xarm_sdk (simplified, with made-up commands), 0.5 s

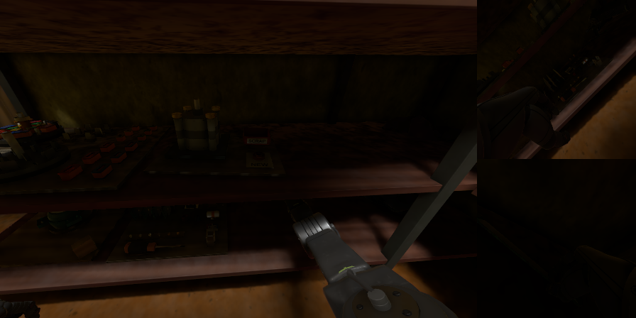R 594 -610 178, 7 -12 -99, 48 -86 14, 7, tips 13 29 104, 20 48 105, 5 50 104, -8 34 51, -18 33 46. L 401 180 347, 14 -10 -98, -81 57 -18, 19, tips 13 -17 104, 13 -62 105, 6 -36 62, -8 -34 55, -18 -33 50. Base. Head -34 29. Camera 126 -51 720, 72 -50 -48, -57 -82 0
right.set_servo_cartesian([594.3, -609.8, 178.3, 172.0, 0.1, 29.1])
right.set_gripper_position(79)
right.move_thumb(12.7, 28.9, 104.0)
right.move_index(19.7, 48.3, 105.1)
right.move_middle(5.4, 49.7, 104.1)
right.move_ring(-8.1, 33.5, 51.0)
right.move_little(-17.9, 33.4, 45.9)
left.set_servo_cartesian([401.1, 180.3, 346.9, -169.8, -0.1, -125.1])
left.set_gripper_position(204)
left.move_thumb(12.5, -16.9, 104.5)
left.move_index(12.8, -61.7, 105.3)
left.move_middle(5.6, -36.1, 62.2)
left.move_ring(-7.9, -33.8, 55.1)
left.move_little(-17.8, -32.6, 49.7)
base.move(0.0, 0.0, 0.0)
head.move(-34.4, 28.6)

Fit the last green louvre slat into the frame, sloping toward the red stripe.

right.set_servo_cartesian([594.1, -609.5, 176.0, 172.2, 0.2, 29.2])
right.set_gripper_position(170)
right.move_thumb(12.5, 24.1, 104.4)
right.move_index(19.5, 52.7, 105.2)
right.move_middle(5.4, 54.5, 105.0)
right.move_ring(-8.2, 33.6, 51.6)
right.move_little(-17.9, 33.4, 47.2)
left.set_servo_cartesian([401.2, 180.1, 346.9, -170.0, -0.1, -125.1])
left.set_gripper_position(209)
left.move_thumb(13.2, -16.6, 104.5)
left.move_middle(5.6, -36.3, 61.7)
left.move_ring(-7.9, -34.0, 55.1)
left.move_little(-17.3, -32.6, 49.0)
base.move(-0.1, 0.0, 0.0)
